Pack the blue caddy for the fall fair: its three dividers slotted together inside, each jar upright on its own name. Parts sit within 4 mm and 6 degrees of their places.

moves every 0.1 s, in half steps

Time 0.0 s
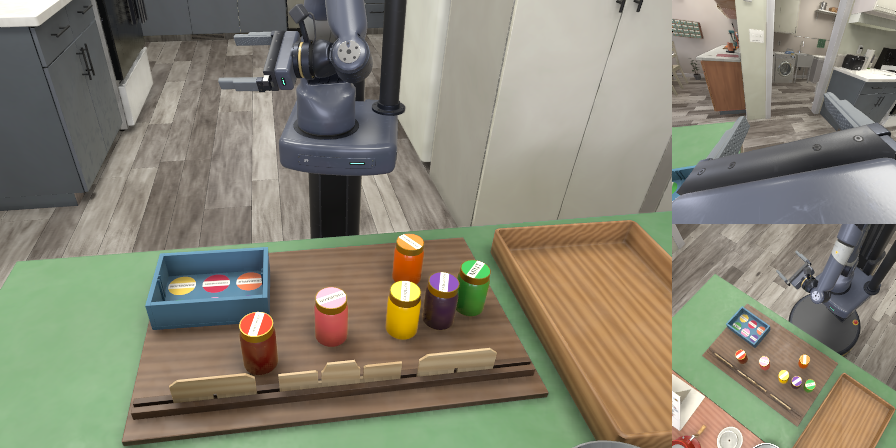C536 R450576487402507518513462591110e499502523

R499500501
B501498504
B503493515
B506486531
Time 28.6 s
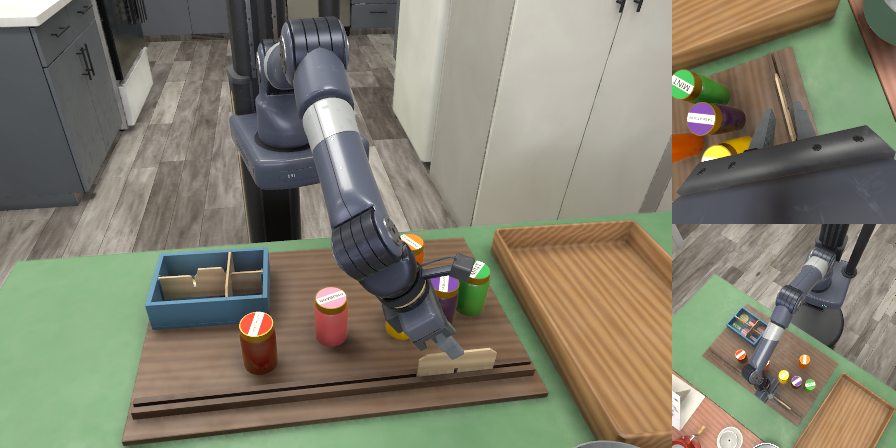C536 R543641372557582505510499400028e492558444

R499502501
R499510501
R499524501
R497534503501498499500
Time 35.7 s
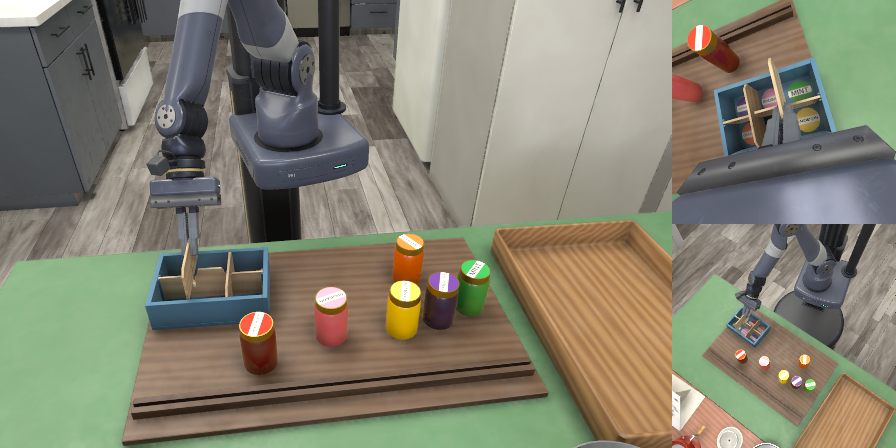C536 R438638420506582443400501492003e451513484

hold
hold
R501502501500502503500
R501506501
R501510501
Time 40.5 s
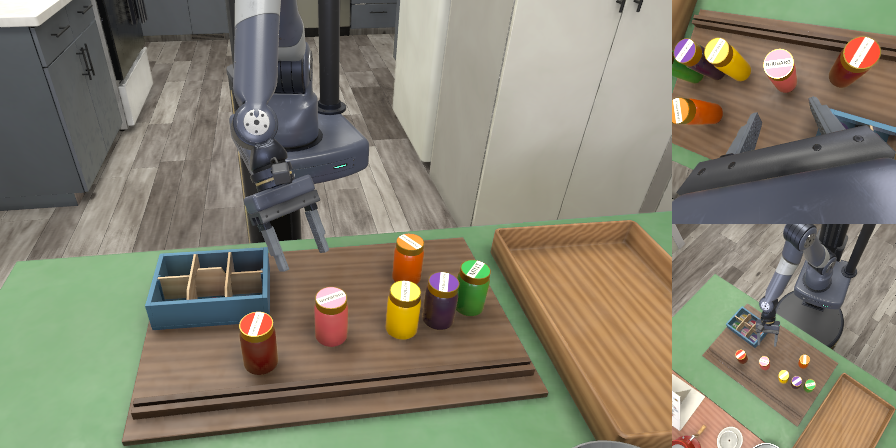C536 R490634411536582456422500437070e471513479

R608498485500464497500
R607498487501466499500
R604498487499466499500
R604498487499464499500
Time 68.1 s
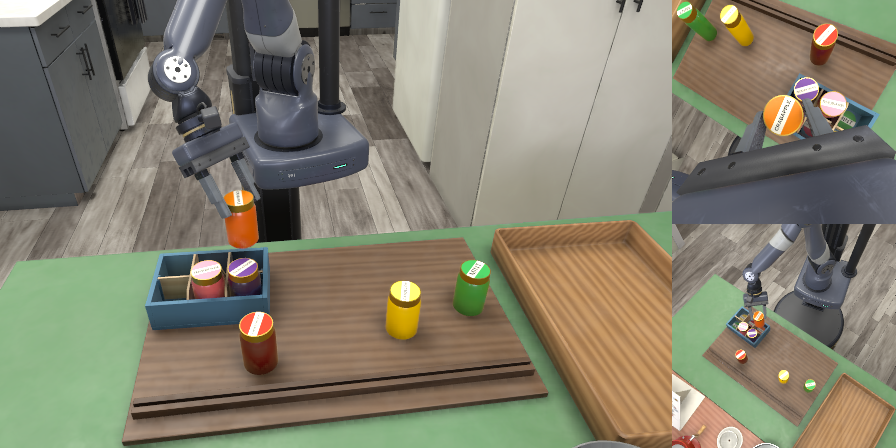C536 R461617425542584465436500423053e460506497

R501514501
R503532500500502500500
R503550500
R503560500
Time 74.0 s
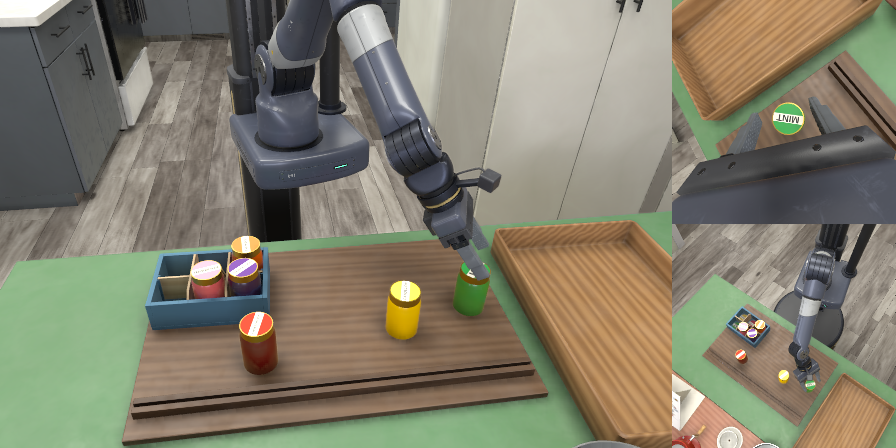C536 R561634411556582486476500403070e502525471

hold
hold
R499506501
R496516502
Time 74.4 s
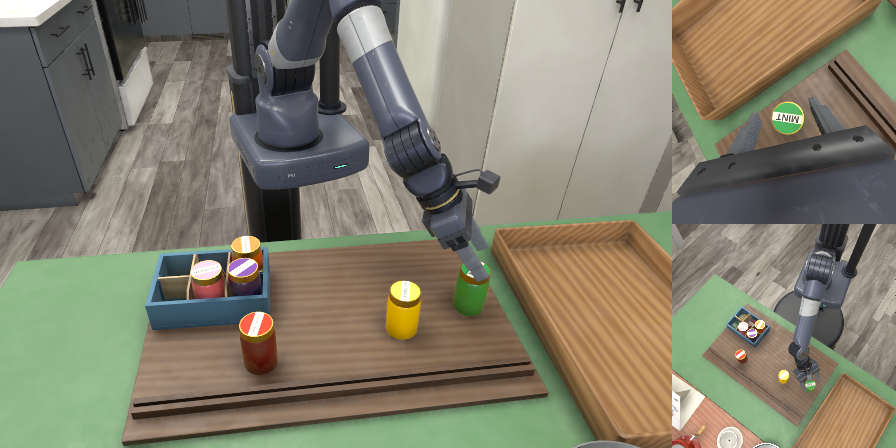C536 R561635411556582486476500403070e502525471

R496532502
R496542502501500499500
R496534502
R496520502
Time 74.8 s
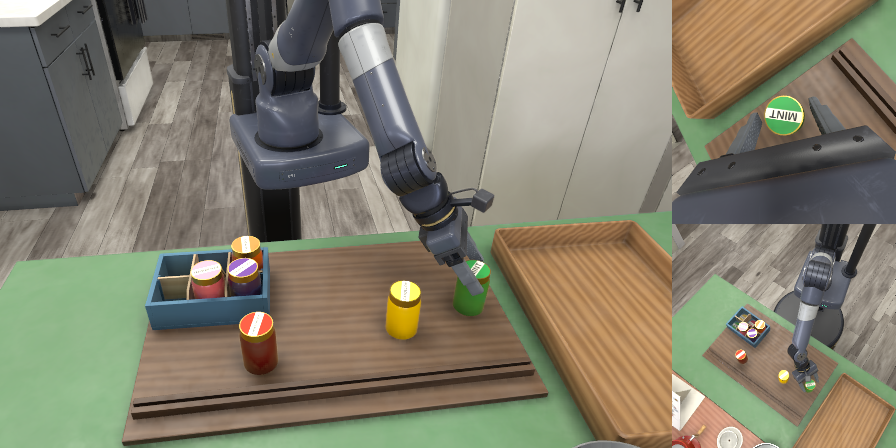C536 R561642411556582487476501403070e504530467

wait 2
R499498501
hold
R499498501500500500474
hold
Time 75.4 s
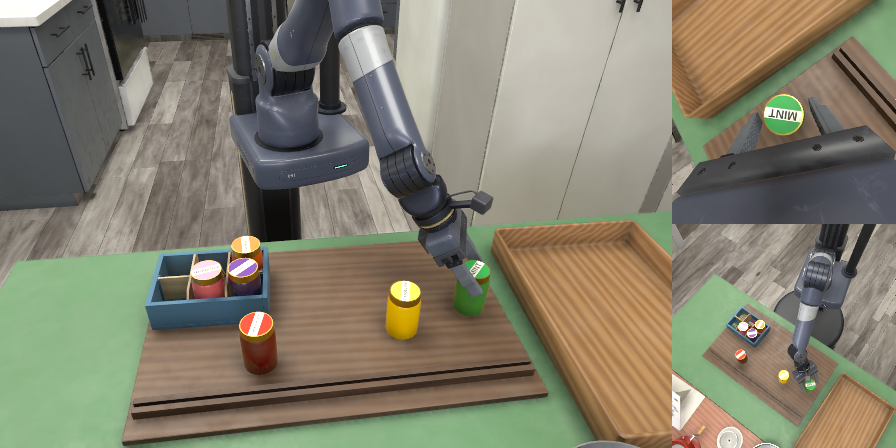C536 R560643411556582486476501403065e504530466

hold
hold
hold
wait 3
R499490501
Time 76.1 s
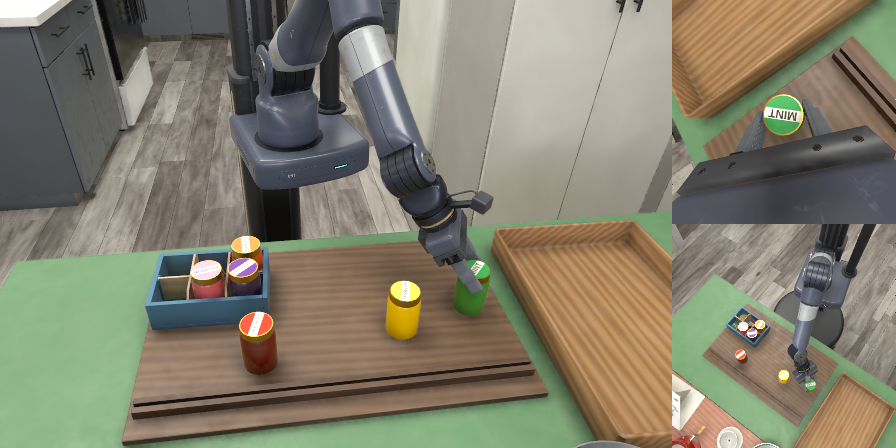C536 R560643411556582486476501403053e504530466

R496478502
R487450499
R474426498500502500500
R452414499500506500500
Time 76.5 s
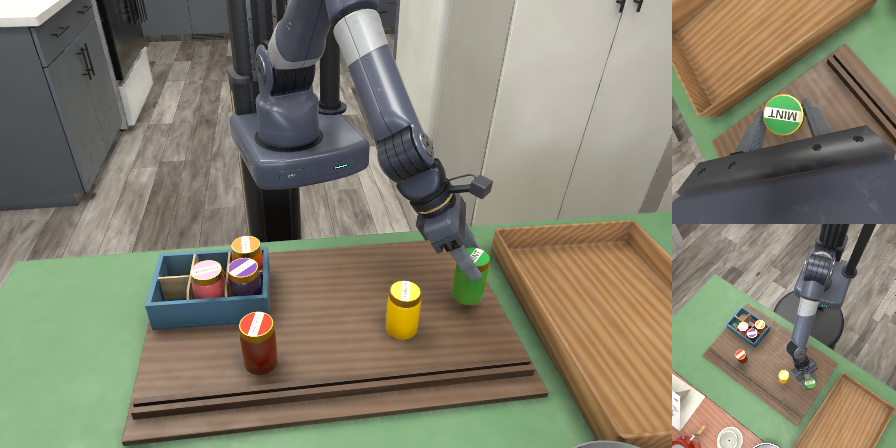C536 R558634411556582486475501403053e500525471

R429420497500508500500
R412432495500508500500
R401446496500510500500
R395462496500510500500
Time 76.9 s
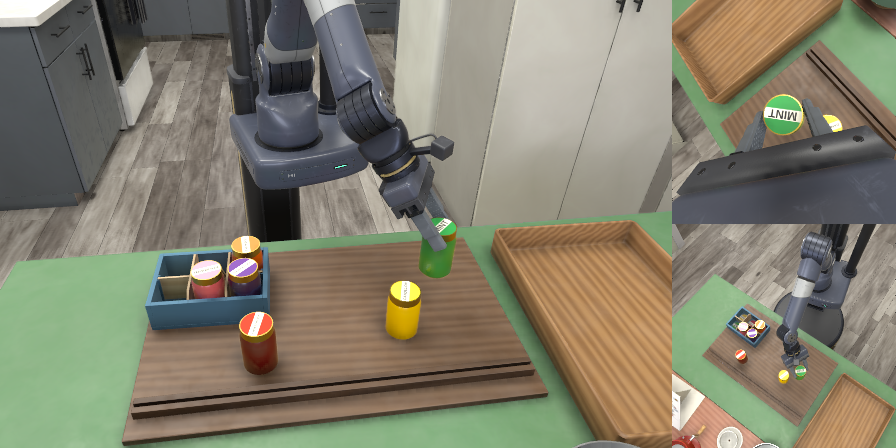C536 R540620410555582483469501405053e489515479

R391472495500510500500
R389480496500512500500
R388484495500512500500
R387488497500512500500
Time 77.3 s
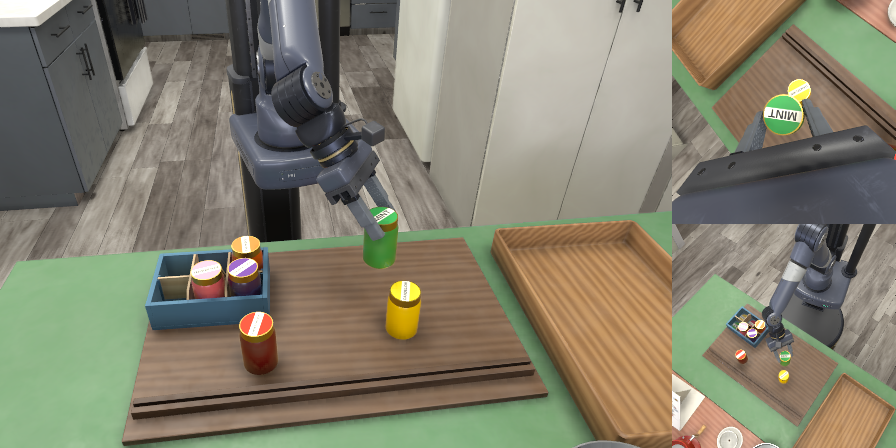C536 R516615409553582478461501408053e478510484

R387494497500512500500
R388496495500510500500
R388498495500510500500
R386498494500512500500
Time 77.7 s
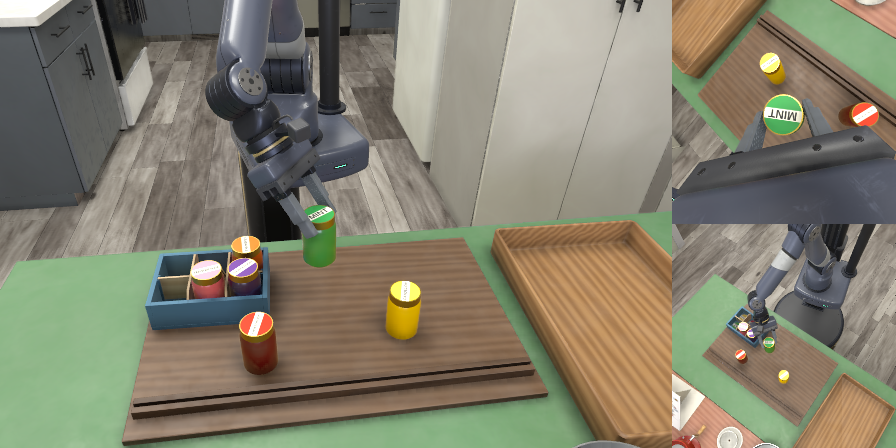C536 R492614409551582474453501411053e469509486

R387498497500512500500
R388498495499512501500
R388498495499512501500
R387498497500512500500
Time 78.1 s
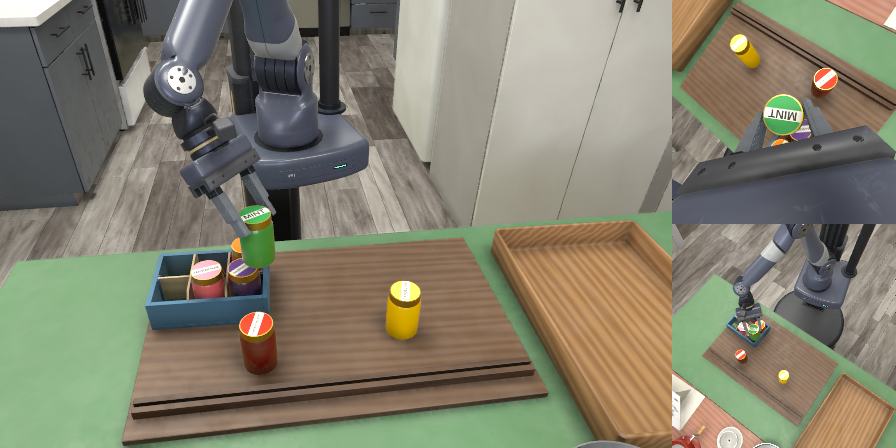C536 R467614408548582469446501416053e459510486

R388496495500510500500
R388496495500510500500
R392498496500512500500
R409502498499510501500
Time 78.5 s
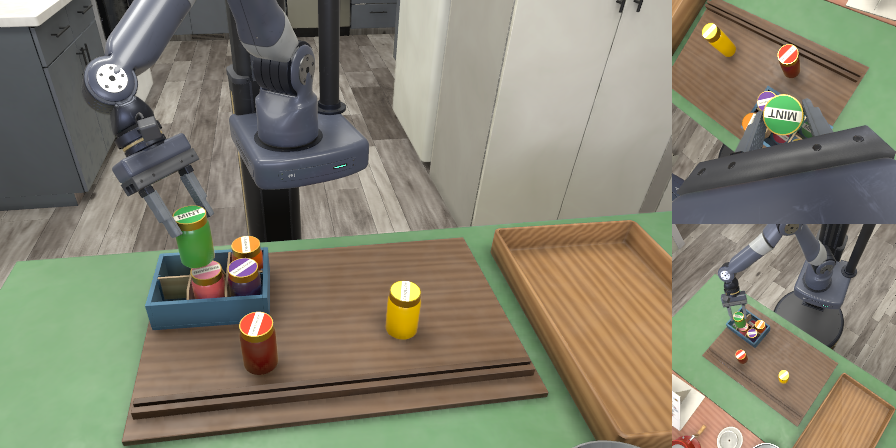C536 R443613408546582465439501421053e449513485

R429506497499508501500
R453512498
R473514500500502500500
R490510502500502500500
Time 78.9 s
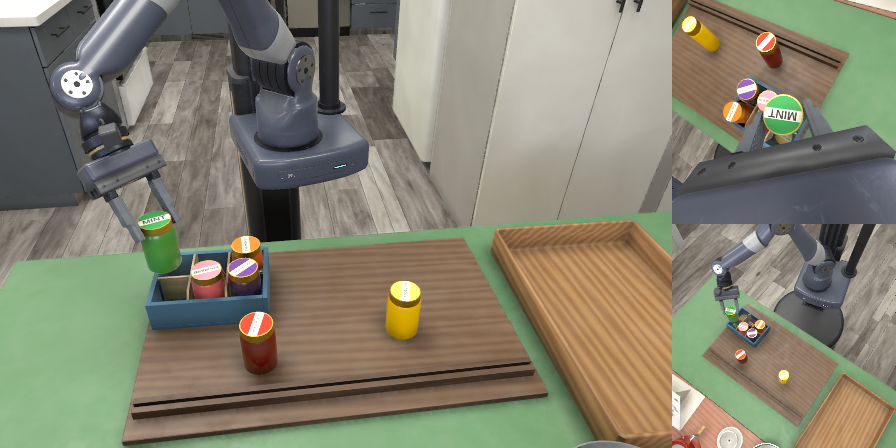C536 R432616407544582464436501423053e443516483

R499504501
hold
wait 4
R501498501
hold
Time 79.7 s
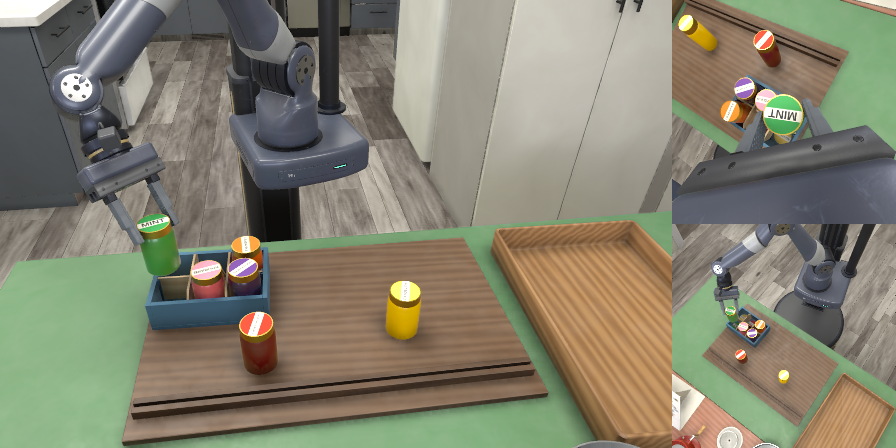C536 R432617407544582463435500424053e443517483

R501498501
R501498501
hold
R501498501
R501502501
R501512501
R503532500
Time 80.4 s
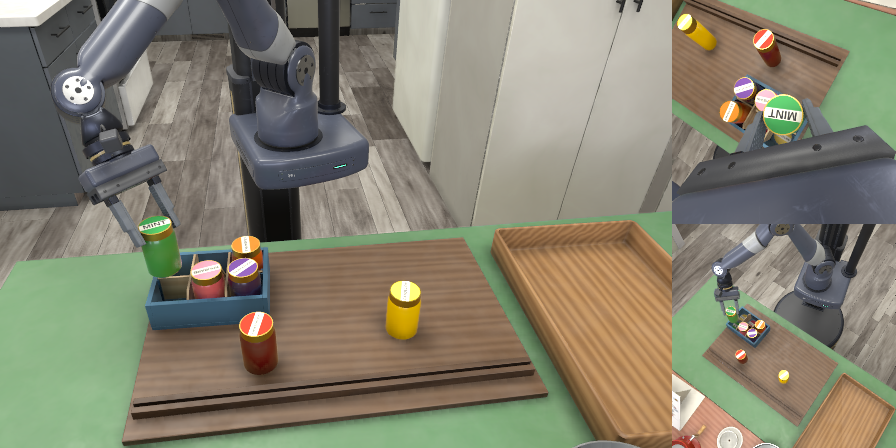C536 R432619407544582463435500424053e443517483

R504550498499498499500
R504558498
R501560501
R500554503
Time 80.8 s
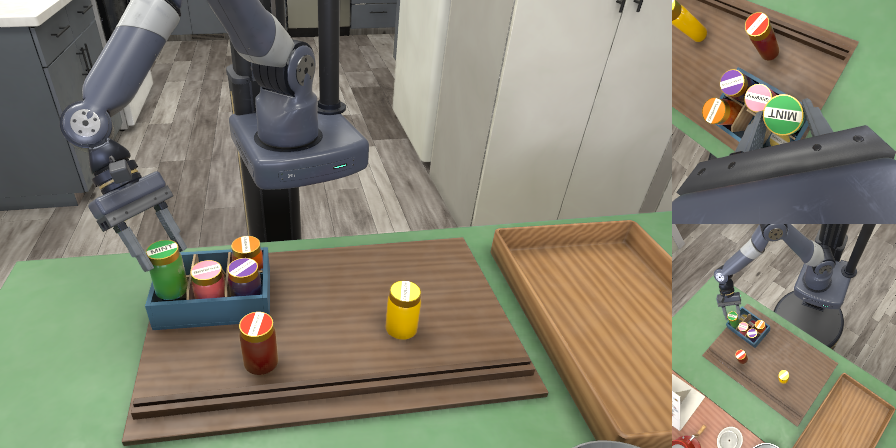C536 R433631407545581463436500423053e439523477

R500548503
R499538501
R501528501
R501514501
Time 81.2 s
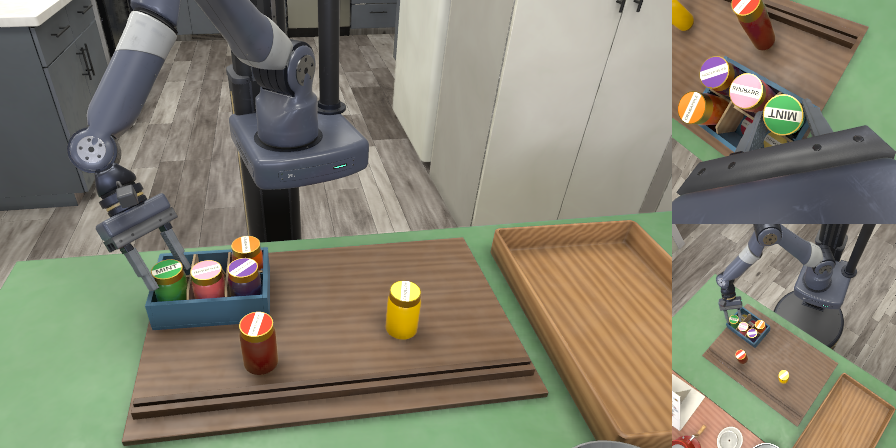C536 R432640407545582463436500423053e436527473

R501504501
R499500501
hold
hold
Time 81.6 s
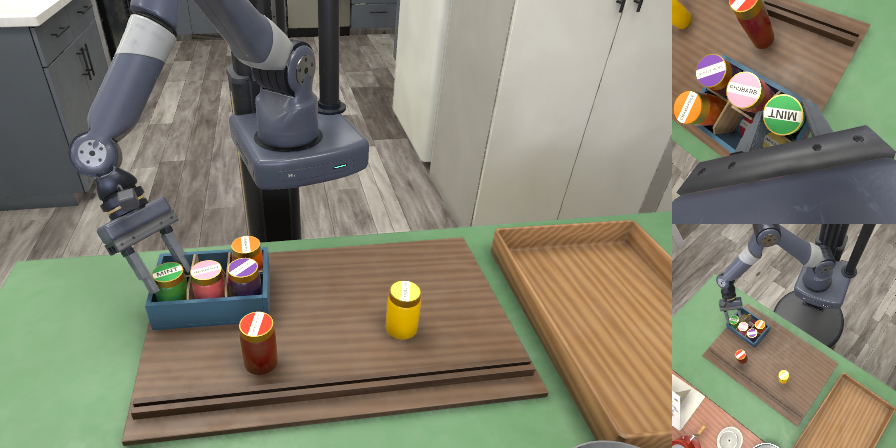C536 R432641407545582463436500423053e436528472

hold
R501500501500500500517
hold
hold
hold
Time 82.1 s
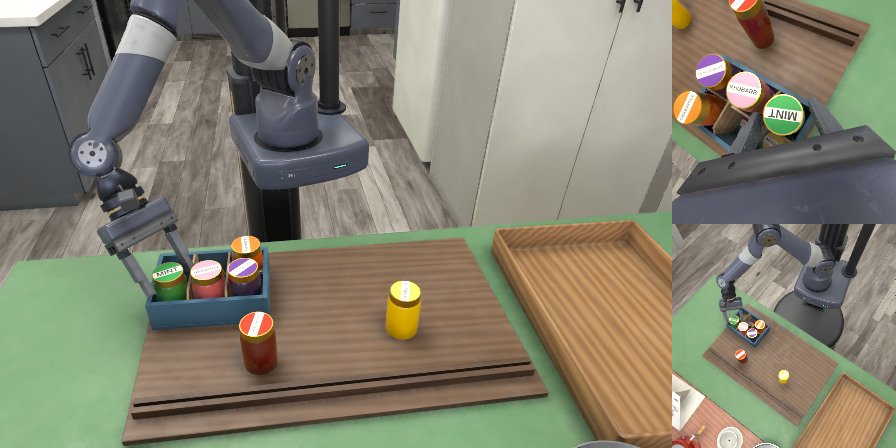C536 R432641407545582463436500423070e436528472

hold
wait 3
R501490501
R503480500
R510460495
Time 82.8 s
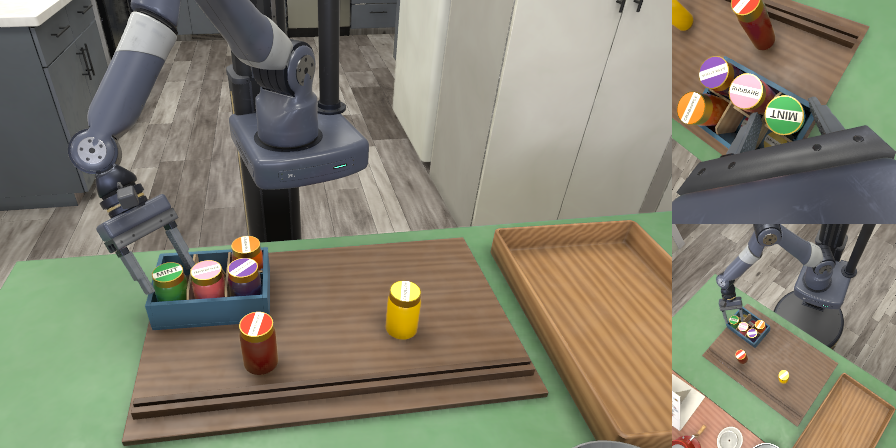C536 R433640407545582463436501423070e437527473

R523446486500502500500
R551456468500504500500
R577476451500504500500
R589494441499504501500
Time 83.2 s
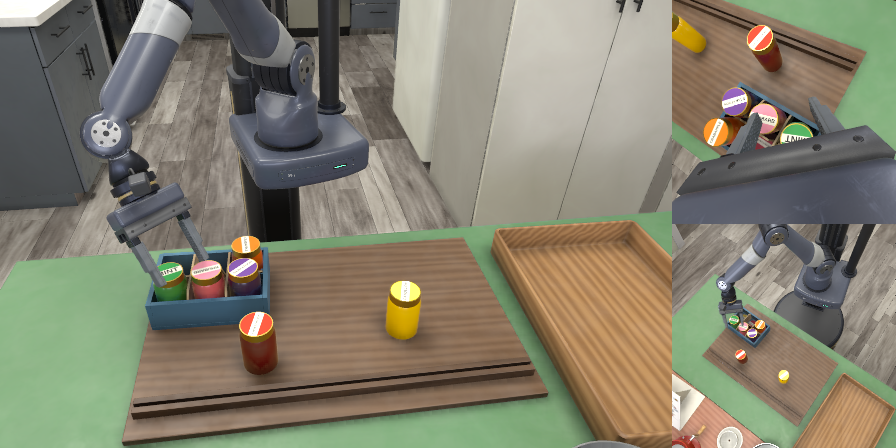C536 R443631400544582462434501425070e445523473

R591504439499504501500
R592510441500504500500
R588510442499506499500
R574508451
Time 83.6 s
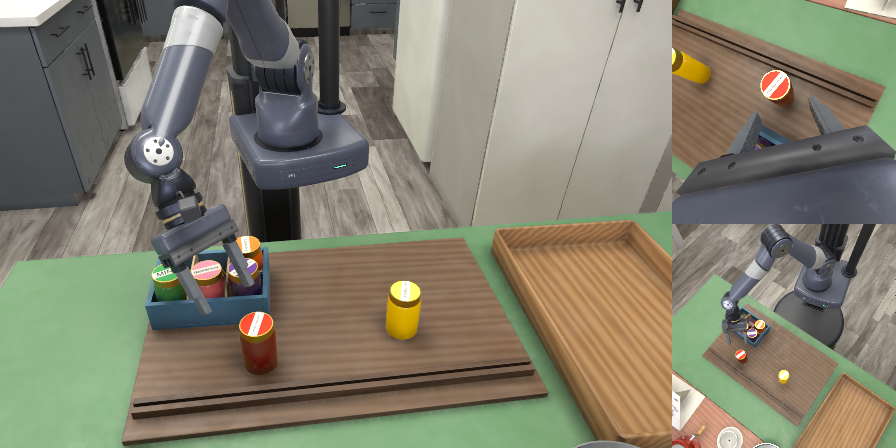C536 R462633386542582461432500427070e455525466

R555504466500502500500
R537502477500502500500
R523502486
R511500494
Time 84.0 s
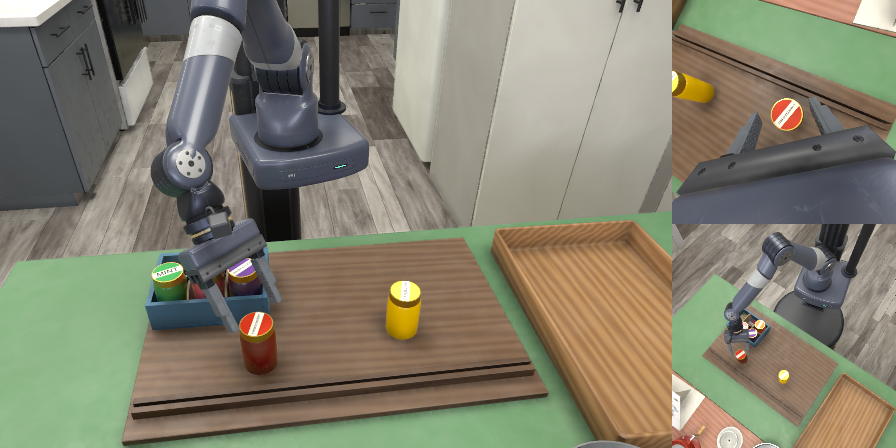C536 R472634380541582460431500428070e460528463

R506500497
hold
hold
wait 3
R497498503
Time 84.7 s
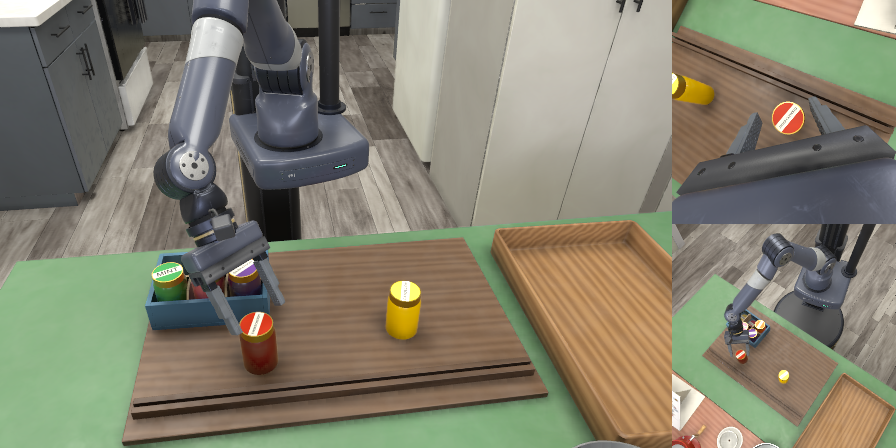C536 R472634379542582460431500428070e460528462

hold
hold
hold
R500506503
R500516503500502500500
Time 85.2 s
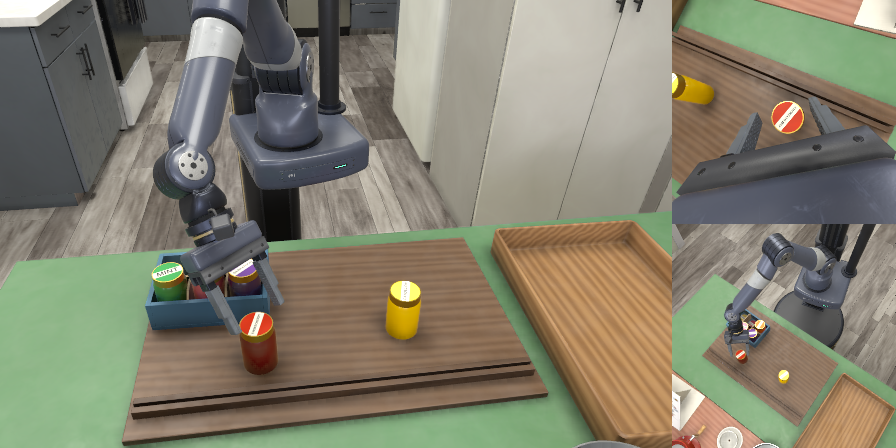C536 R472635379542582460431500428070e460528462

R499530501
R497540503
R497532503
R499518501
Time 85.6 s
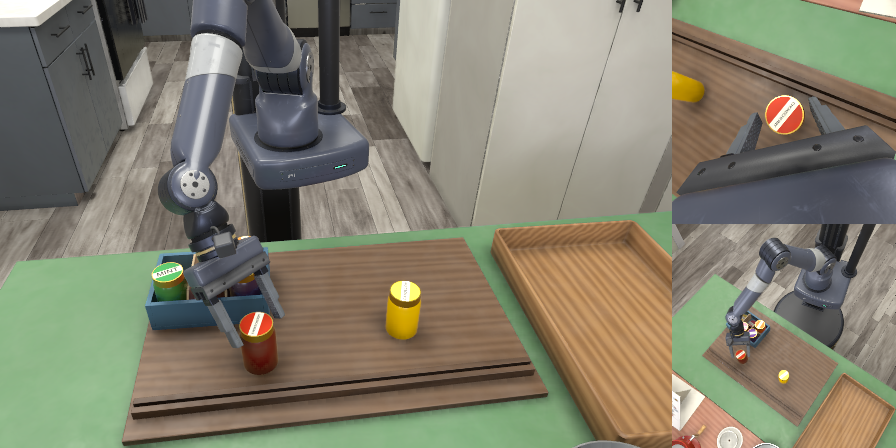C536 R472642380541582460430500428070e459532459

R499506501499500499500
hold
hold
hold
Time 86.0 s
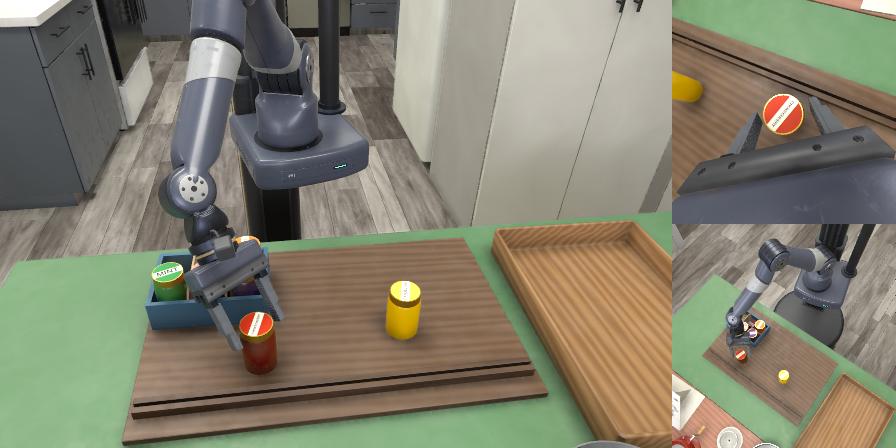C536 R472643380542581460430500428070e459533458

R501498501500500500474
hold
hold
hold
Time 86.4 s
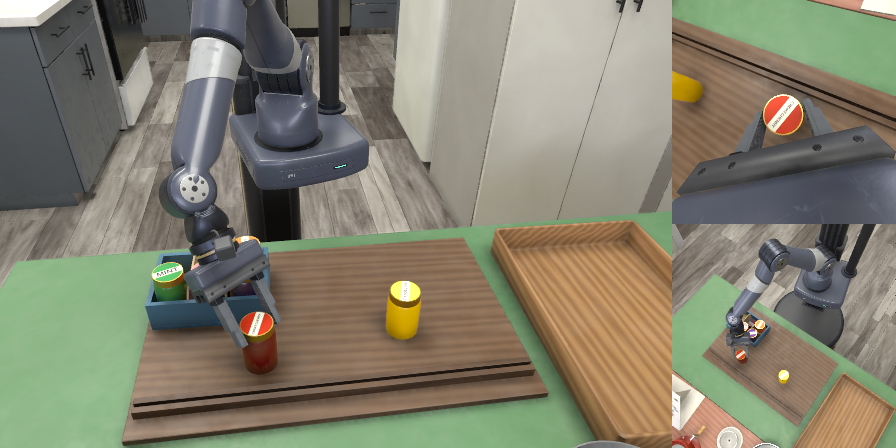C536 R472643380542581460430500428054e459533458

hold
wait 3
R499490501
R500478503
R497448506
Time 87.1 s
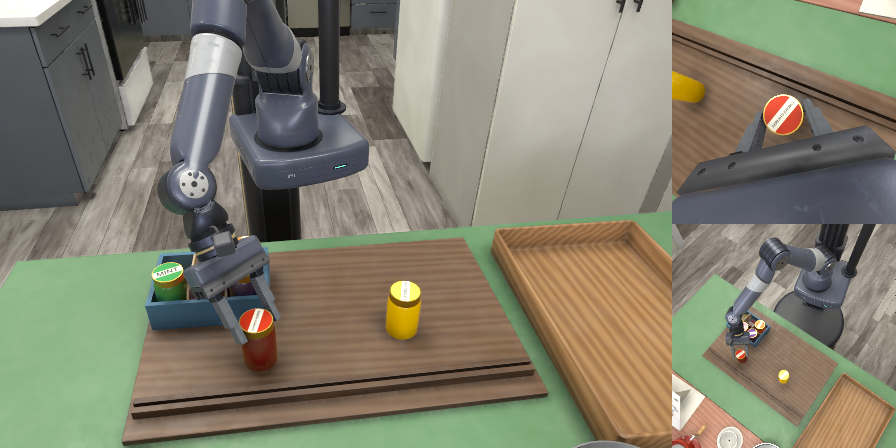C536 R472640380542582460430500428054e459531459

R495422512
R484404526
R475400542500498500500
R463414561500496500500
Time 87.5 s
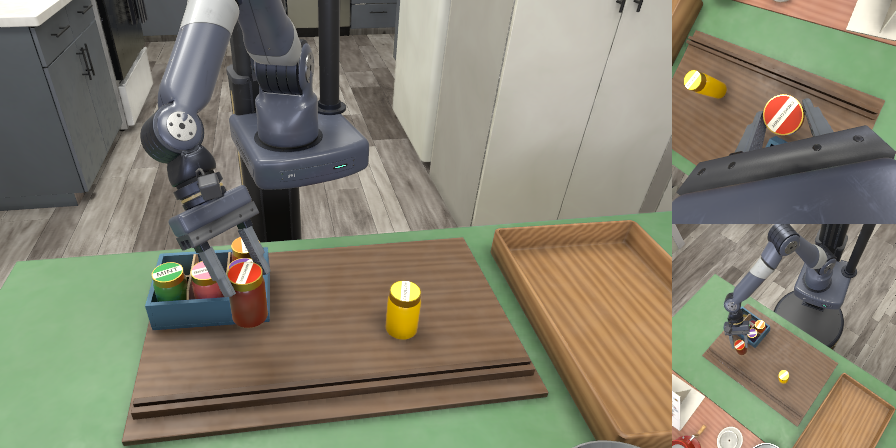C536 R468620387542582460431500428054e459520471

R455434576500496500500
R447456587500496500500
R445474593500496500500
R442490596500494500500
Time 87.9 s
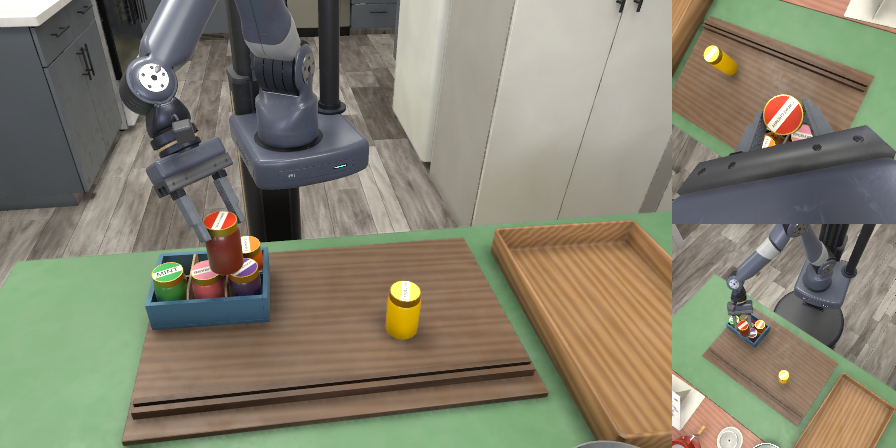C536 R457612406543582461433500426054e457511486

R443500595
R450506581501496499500
R462510565501496499500
R475514542
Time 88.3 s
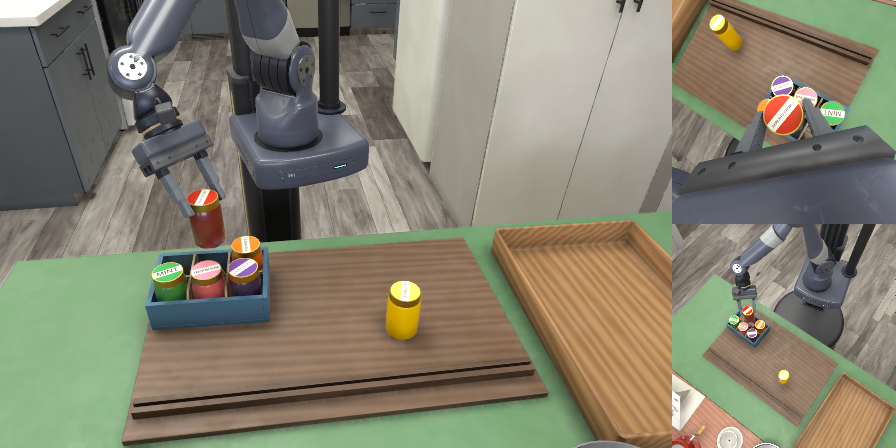C536 R447614422545581463435501424054e453508495

R486516525
R492514512
R499508504
hold
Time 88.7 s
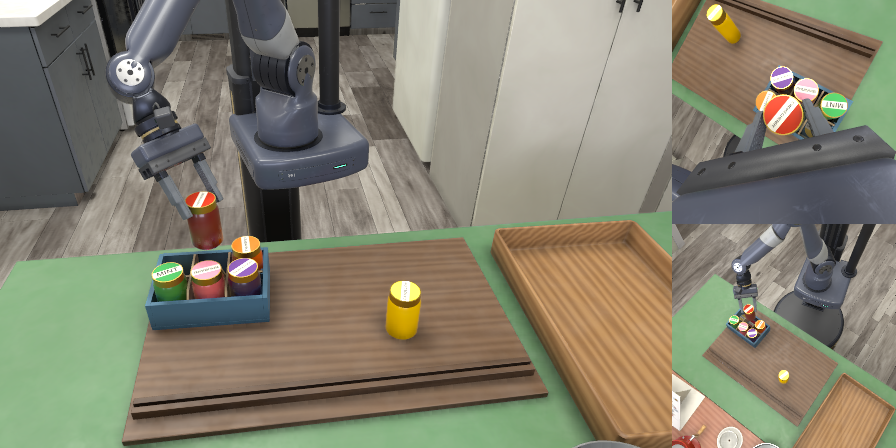C536 R446617424544582463435501424054e452508494

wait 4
R500498500
hold
hold
hold
R500502500
R500512500499498501500
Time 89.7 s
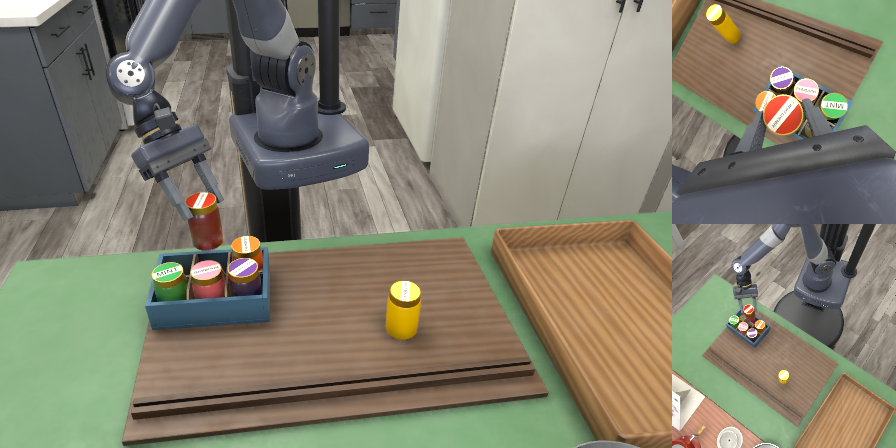C536 R446617424544582463435501424054e452508494

R501532499
R503550500
R501562501
R500562500
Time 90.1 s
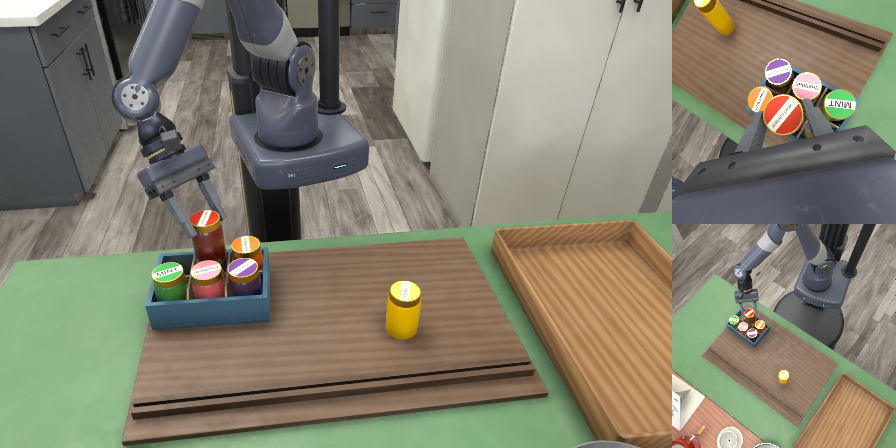C536 R446626423544582463436500423054e448512488

R500556500
R500550503
R500538503
R500526503
